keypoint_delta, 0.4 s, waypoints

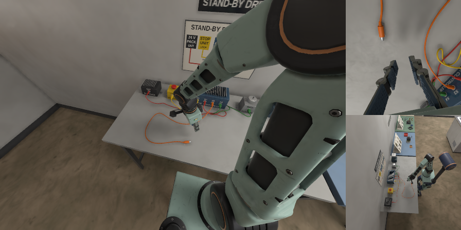R 123 545 348, 28 95 10, -34 0 94, 31. Base. Camera 643, 0 79 61, 100 0 0

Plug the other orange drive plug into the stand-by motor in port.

R447532451499498479527498484 B500500500
